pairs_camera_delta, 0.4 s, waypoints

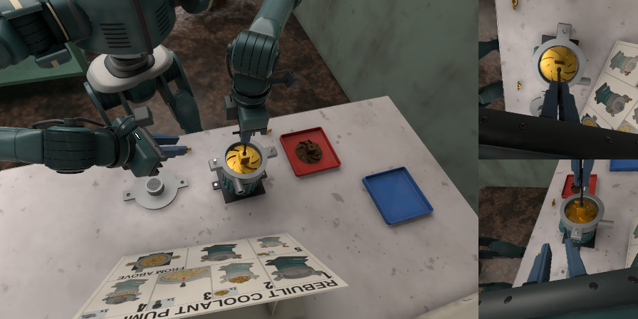R -132 -30 559, 55 -7 83, 62 69 -36, 22. L 12 -53 580, -6 50 86, 20 85 -48, 5. Base. Camera 705, 7 -50 -86

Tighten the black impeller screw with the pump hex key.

R: position x=+0 y=+0 z=+0 | L: position x=-1 y=+0 z=+2 rotation rx=-0.4 ry=+3.4 rz=+5.6 grip=-4 | base forward=+0 left=+0 turn_left=+0.0
